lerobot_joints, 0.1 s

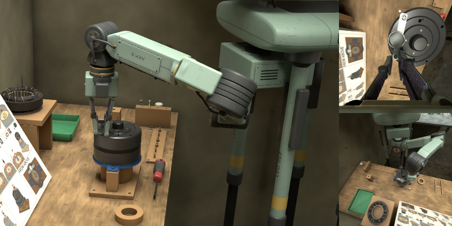R joints -68 114 68 114 59 99 50, 614 23 182, 0 0 -100, -97 22 0, 14. Torso joints 597. Base. Camera 954 1372 768, -34 -87 -36, -94 34 6
{"j1.pos": -68.0, "j2.pos": 114.1, "j3.pos": 67.7, "j4.pos": 113.6, "j5.pos": 58.5, "j6.pos": 98.7, "j7.pos": 50.0, "grip.pos": 12, "t1.pos": 597.0, "forward.pos": 0.0, "left.pos": 0.0, "turn_left.pos": 0.0}

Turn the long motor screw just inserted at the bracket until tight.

{"j1.pos": -68.2, "j2.pos": 114.6, "j3.pos": 67.9, "j4.pos": 114.0, "j5.pos": 58.3, "j6.pos": 98.5, "j7.pos": 30.5, "grip.pos": 12, "t1.pos": 597.4, "forward.pos": -0.1, "left.pos": 0.0, "turn_left.pos": 0.0}
